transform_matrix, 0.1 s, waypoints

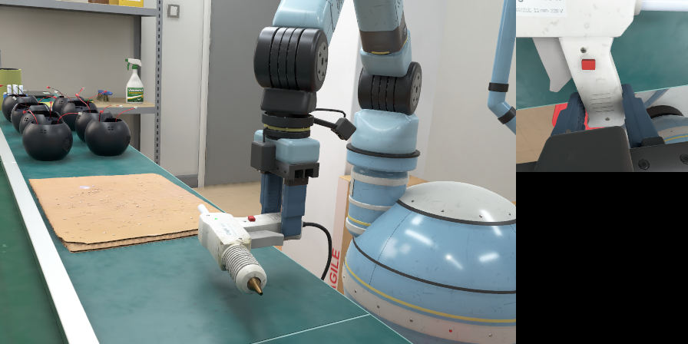R 259 711 70, 0 0 -100, 72 -69 0, 43. Camera 102 1416 316, 26 -94 -24, -96 -28 6
matrix: 0.692 0.722 -0.005 0.259 0.722 -0.692 -0.002 0.711 -0.005 -0.002 -1.000 0.070; gripper: 0.043

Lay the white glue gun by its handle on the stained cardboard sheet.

matrix: 0.698 0.716 0.003 0.263 0.716 -0.698 -0.003 0.710 -0.001 0.004 -1.000 0.076; gripper: 0.033
